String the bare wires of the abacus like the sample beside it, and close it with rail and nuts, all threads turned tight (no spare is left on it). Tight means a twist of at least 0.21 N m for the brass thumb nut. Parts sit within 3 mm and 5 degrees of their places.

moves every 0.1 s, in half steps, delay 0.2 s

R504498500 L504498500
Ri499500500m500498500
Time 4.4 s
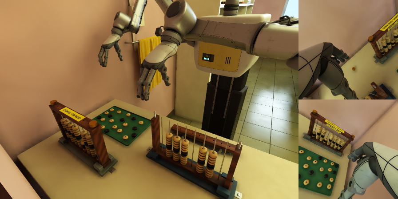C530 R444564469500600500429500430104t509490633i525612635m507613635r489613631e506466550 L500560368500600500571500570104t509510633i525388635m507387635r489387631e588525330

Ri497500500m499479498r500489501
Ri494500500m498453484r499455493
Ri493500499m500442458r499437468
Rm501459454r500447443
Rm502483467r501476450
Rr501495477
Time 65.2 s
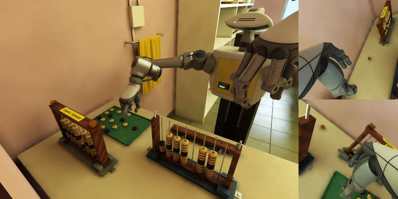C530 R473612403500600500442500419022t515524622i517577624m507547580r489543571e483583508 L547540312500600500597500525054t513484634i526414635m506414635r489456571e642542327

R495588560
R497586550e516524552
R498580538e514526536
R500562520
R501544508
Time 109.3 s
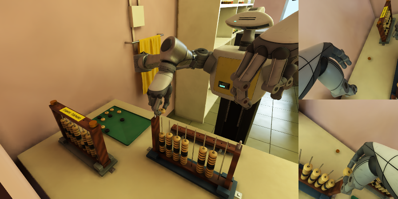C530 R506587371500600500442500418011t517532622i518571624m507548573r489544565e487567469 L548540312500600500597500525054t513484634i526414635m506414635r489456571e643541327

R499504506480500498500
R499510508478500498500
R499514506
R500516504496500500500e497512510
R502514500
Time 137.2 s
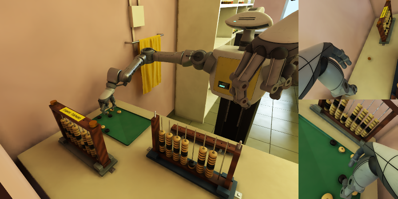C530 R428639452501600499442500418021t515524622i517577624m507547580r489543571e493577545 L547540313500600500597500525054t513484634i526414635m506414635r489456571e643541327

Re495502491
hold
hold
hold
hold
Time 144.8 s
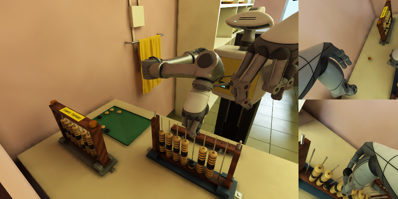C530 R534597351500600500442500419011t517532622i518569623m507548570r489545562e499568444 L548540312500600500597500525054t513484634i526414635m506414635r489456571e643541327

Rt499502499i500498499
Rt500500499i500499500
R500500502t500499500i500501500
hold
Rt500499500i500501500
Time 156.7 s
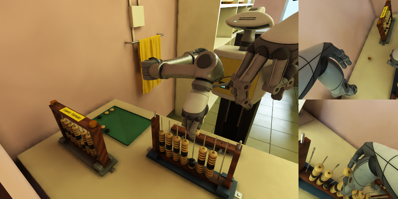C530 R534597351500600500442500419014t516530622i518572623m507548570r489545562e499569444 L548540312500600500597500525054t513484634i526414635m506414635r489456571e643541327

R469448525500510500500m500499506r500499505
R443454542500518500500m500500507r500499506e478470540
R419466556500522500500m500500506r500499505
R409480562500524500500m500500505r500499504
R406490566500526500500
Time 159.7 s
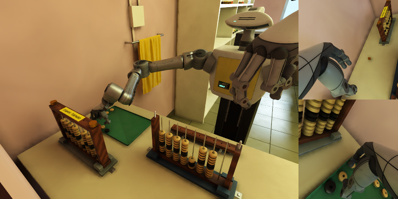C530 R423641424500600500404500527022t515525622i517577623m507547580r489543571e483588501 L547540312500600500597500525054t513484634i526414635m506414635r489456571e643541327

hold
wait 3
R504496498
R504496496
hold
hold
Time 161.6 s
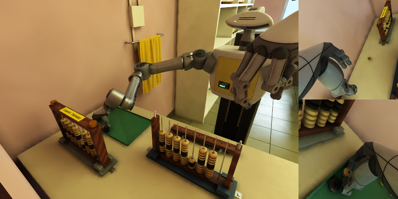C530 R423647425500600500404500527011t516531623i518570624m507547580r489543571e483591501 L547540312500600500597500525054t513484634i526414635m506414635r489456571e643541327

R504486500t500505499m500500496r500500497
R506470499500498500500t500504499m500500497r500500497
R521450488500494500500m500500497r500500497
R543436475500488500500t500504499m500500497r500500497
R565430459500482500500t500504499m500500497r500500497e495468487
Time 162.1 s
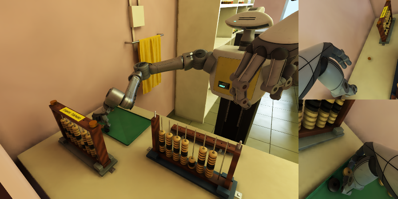C530 R423645425500600500404500527010t517532622i518569623m507547576r489543568e483590502 L547540312500600500597500525054t513484634i526414635m506414635r489456571e643541327

R576432450500480498500
R583434445500478498500t500504499m500500497r500501498
R585434445500476500500
R585434445500476500500
R585432445500476498500t500504499m500501499r500502499e500474464
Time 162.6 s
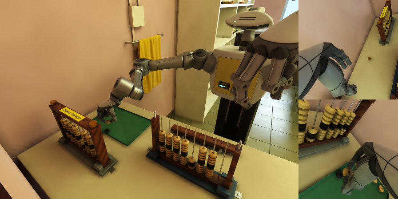C530 R441627413500600500400500510010t517532622i518569623m507547571r489544563e482582499 L547540312500600500597500525054t513484634i526414635m506414635r489456571e643541327

R585434445500476498500e501472458
R585434445500478498500e501470452
R582436447500478498500e503472450
R582436447500476498500e506474448
R582432447500476500500e507454451
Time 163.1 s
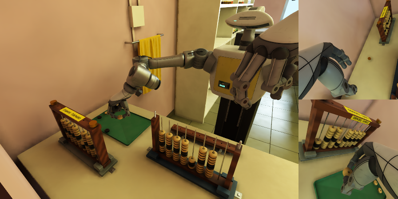C530 R462611399500600500401500489011t517532622i518569623m507548569r489546562e482575489 L548540312500600500597500525054t513484634i526414635m506414635r489456571e643541327

R585434445500476500500e512442445
R584434447500478500500e514442447
R584436447500476498500e518438450
R584438447500476498500e522440444
R585440445498476500500e525456440
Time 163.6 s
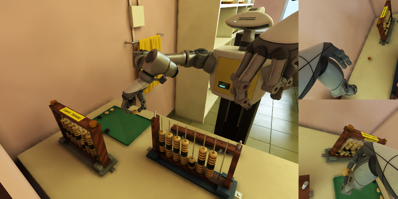C530 R481596386499600500404500471011t517532622i518569623m507548569r489546562e485564479 L548540312500600500597500525054t513484634i526414635m506414635r489456571e643541327

R584446447498478500500e525470440
R580452448500478498500
R567466457500482498500
R552480467498486500500
R545492475498488500500
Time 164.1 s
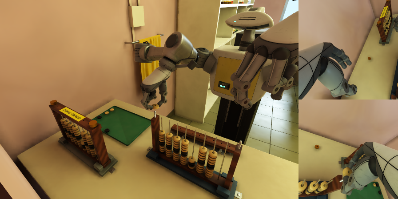C530 R502582372500600501412500452011t517532622i518569623m507548569r489546562e491552465 L548540312500600500597500525054t513484634i526414635m506414635r489456571e643541327

R547498473498488500500
R563506461500486500500
R580510448500482500500
R593514440500478500500e540504432
R595514438498476500500e544502432
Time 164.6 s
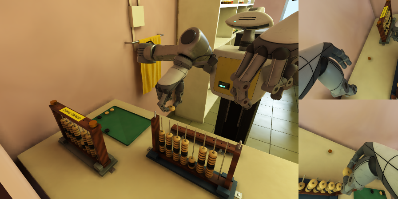C530 R516580363500600500419500442011t517532622i518569623m507548569r489546562e496551454 L547540312500600500597500525054t513484634i526414635m506414635r489456571e643541327

R595514440498476500500
R595516442498476498500
R591516444498478498500
R582514447498480500500
R565510459498484500500
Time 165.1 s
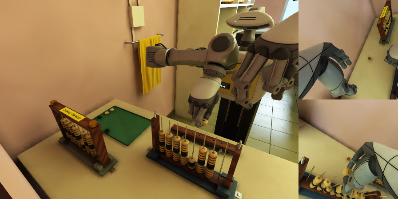C530 R542585345500600501434501425011t517532622i518569623m507548569r489546562e510553434 L548540312500600500597500525054t513484634i526414635m506414635r489456571e643541327

R545506473498490500500
R523502488
R506500499498498500500
hold
hold
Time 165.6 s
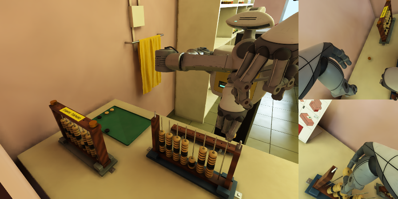C530 R555587336500600501441500419011t517532622i518569623m507548569r489546562e516554427 L548540312500600500597500525054t513484634i526414635m506414635r489456571e643541327

hold
hold
R499498506
hold
hold
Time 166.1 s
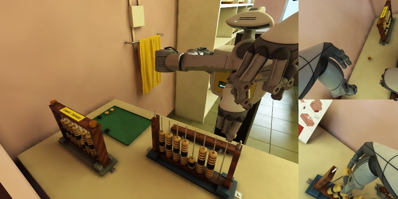C530 R555587336500600500442500419011t517532622i518569623m507548569r489546562e516554428 L548540312500600500597500525054t513484634i526414635m506414635r489456571e643541327

R500498504
hold
hold
R498514504e498506500
R498528504e496516500
R498534502e496518500
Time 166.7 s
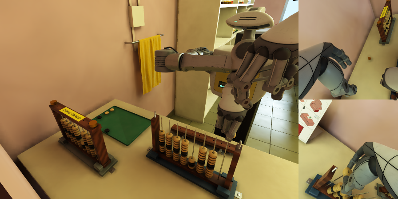C530 R555587337500600500442500419011t517532622i518569623m507548569r489546562e516554428 L548540312500600500597500525054t513484634i526414635m506414635r489456571e643541327

R500530502e496520500
R502526504
R502524504
hold
R500504504
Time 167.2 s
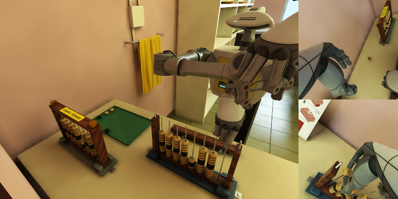C530 R554595337500600500442500419011t517532622i518569623m507548569r489546562e514558428 L548540312500600500597500525054t513484634i526414635m506414635r489456571e643541327

Rt500504499i501495498
Rt500504499
Rt500503500i501496499
R500498502t500501500i500499500
R500500502t500499500i500501500
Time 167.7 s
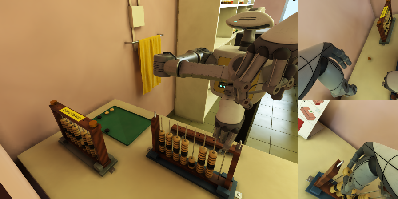C530 R554597337500600500442500419011t517532622i519569623m507548569r489546562e514559428 L548540312500600500597500525054t513484634i526414635m506414635r489456571e643541327

hold
Rt500499500i500501500
R502500504t500499500i500501500
R500496504t499497500i499503500
R500476504t499494500i499506500m500499503r500499503
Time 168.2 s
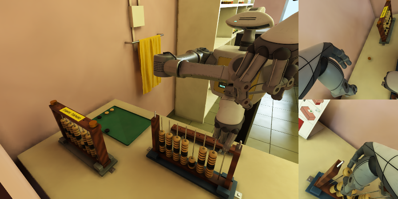C530 R554597337500600500442500419013t516530622i518571623m507548569r489546562e514559428 L548540312500600500597500525054t513484634i526414635m506414635r489456571e643541327

R493452507500498500500m500499506r500499505
R467446525500490500500m500499508r500499506
R437454545500480500500m500500506r500499505
R411470561500474500500m500500505r500498504
R402482566500472500500r500499503e425508592
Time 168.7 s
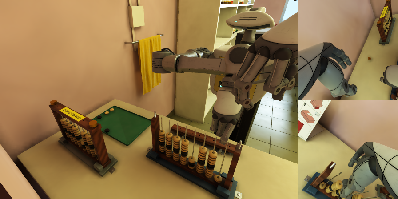C530 R550589339500600500446500416021t515524622i517577623m507547576r489545568e512556430 L548540312500600500597500525054t513484634i526414635m506414635r489456571e643541327

R400488567500472498500e431510597
R402488566500472498500
R402490566500472500500
R402490566500472500500
R402490566502472500500
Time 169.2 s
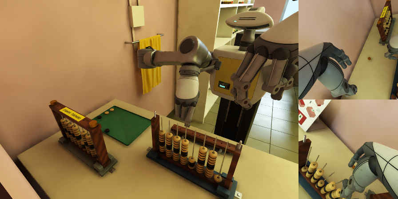C530 R525585355500600500468500405022t515524622i517577623m507547580r489544571e494557454 L548540312500600500597500525054t513484634i526414635m506414635r489456571e643541327

R406490564502472500500
R422492554500476500500
R437494543500480500500
R452500535500486500500
R459506530500488500500
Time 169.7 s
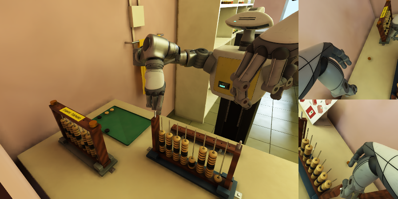C530 R501583371500600500493500400022t515524622i517577623m507547580r489544571e485561479 L547540312500600500597500525054t513484634i526414635m506414635r489456571e643541327

R448520535500482500500e492514533
R433536545502476500500e491522541
R422550554500474500500e493528549
R419558558500472500500e493536542
R419562556500472500500e495538532
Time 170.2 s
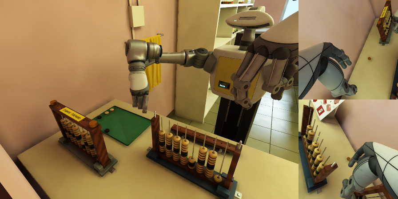C530 R485590381500600500510500401022t515524622i517577623m507547580r489544571e483565491 L548540312500600500597500525054t513484634i526414635m506414635r489456571e643541327

R420562554500470500500
R419566556502470500500
R420566554502472500500
R422566554500472502500
R422566554500470502500
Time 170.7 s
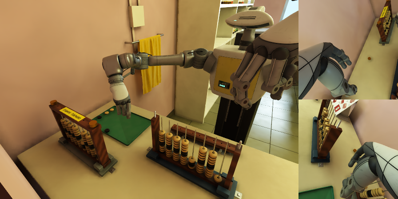C530 R466605394501600500533500406022t515524622i517577623m507547580r489544571e482573497 L547540312500600500597500526054t513484634i526414635m506414635r489456571e643541327

R422566554500470502500
R422566552502470502500
R422566552502472502500
R424564550502472502500
R435564543502476502500
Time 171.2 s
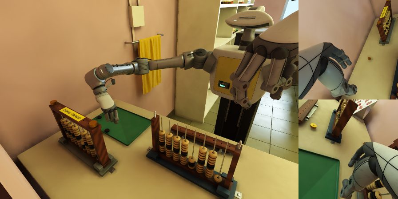C530 R445623407500600499556499417022t515524622i517577623m507547580r489544571e482581495 L547540312500600500597500525054t513484634i526414635m506414635r489456571e643541327

R448564537502480502500
R469558523502486502500
R491548511
R504526502
R506508501
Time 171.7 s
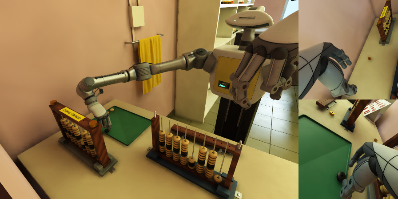C530 R431640416501600499570498428022t515524622i517577623m507547580r489544571e485583476 L547540312500600500597500525054t513484634i526414635m506414635r489456571e643541327

hold
hold
R506496503
hold
R508504505t500503500i500497500
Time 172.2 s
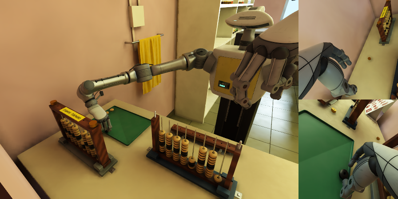C530 R431642416500600500570500429022t515524622i517577623m507547580r489544571e486584473 L547540312500600500597500525054t513484634i526414635m506414635r489456571e643541327

R509520507t501505500i500495500
R511528507
R510518505t501505500i501495500
Rt501505500i501495500
hold
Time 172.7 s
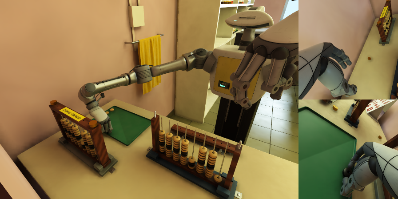C530 R431647417500600500570500428014t516529622i518572623m507547580r489544571e486587475 L547540312500600500597500525054t513484634i526414635m506414635r489456571e643541327

R506500503t500501500i500499500
Rt500503499i500497499m500500498r500500498
Rt500504498i500496498m500500496r500500497
Rt500505499i500495499r500500497
R506494505t500505499m500500497r500500497
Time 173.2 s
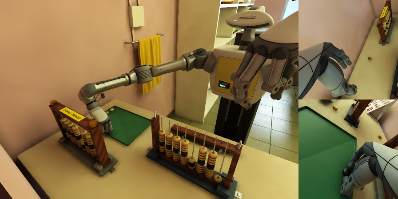C530 R431647417500600500570500429011t516531622i518570623m507547579r489544570e486587474 L547540312500600500597500525054t513484634i526414635m506414635r489456571e643541327

R508480503t500505499m500500497r500500497
R512462497500502500500t500504499m500500497r500500497
R530442485500508500500t500504499m500500497r500500497e488486553
R549430475500516500500t500504499i501495498m500500497r500501497
R568424463500524500500
